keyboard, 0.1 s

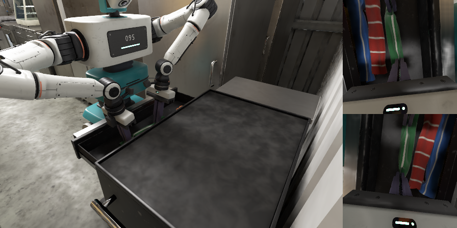R -180 507 607, 9 98 17, 78 4 -62, 5. L -68 507 750, -14 98 -13, -79 -4 61, 5. Base. Camera 1382, 0 53 85, 100 0 0

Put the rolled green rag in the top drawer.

R> a2 w2 z15 L> a2 w2 z15
